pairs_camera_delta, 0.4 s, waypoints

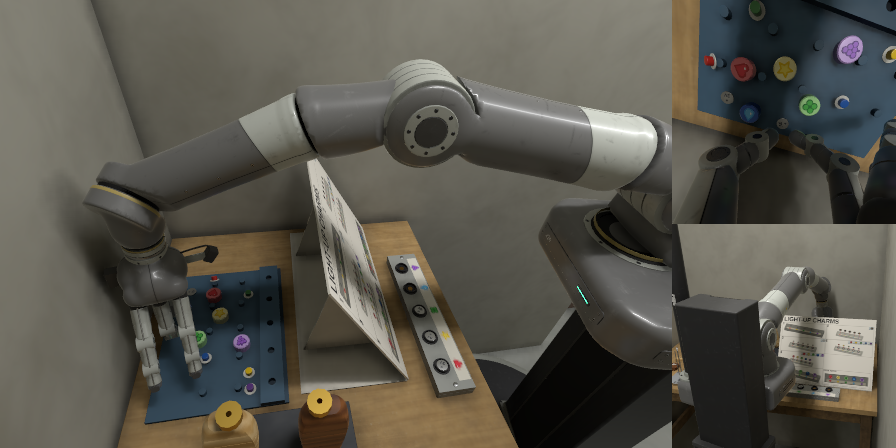R -307 174 670, -10 75 65, 40 63 -66, 13, tips 0 -19 176, 30 125 157, 0 17 178, -30 125 157. Base. Camera 1451, 4 -77 -64

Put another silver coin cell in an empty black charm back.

position x=+0 y=+21 z=+18 rotation rx=-0.1 ry=+1.4 rz=+1.1 grip=+1 thumb thumb_x=+0 thumb_y=+0 thumb_z=+0 index index_x=+0 index_y=+0 index_z=+1 middle middle_x=+0 middle_y=+1 middle_z=+0 ring ring_x=+0 ring_y=+0 ring_z=+1 | base forward=+0 left=+0 turn_left=+0.0
